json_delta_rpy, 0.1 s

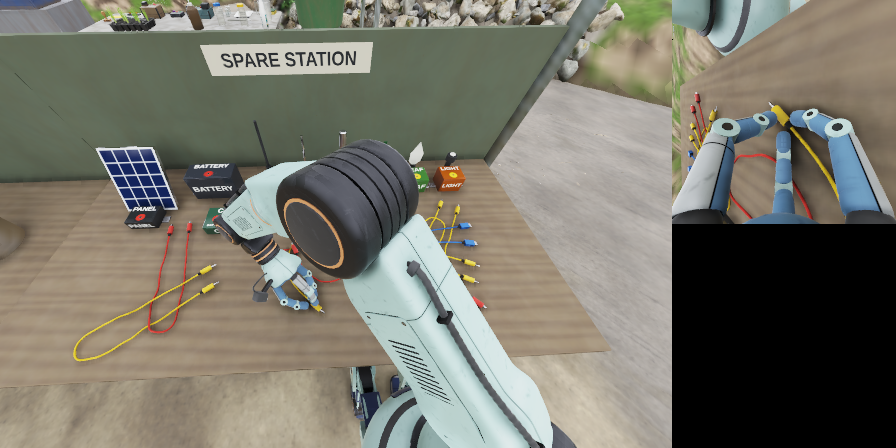R 233 263 18, -47 -55 -69, 45 53 -72, 19, tips 0 -18 147, 15 8 147, -16 8 146. Base. Head -3 54. Camera 57 206 581, 58 -3 -81, -5 -100 0

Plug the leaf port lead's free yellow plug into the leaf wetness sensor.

{"arm": {"position": {"x": 0.5, "y": 0.5, "z": -1.5}}}
